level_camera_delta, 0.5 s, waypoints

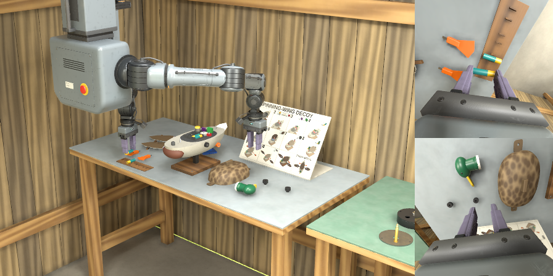R 195 959 2585, 0 100 0, -74 0 67, 33. L -392 1074 2869, 0 100 1, -53 1 -85, 48. Base. Camera 1941, 0 34 94, 100 1 0

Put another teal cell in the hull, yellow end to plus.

R500500500 L565447488499423501490 B500500500
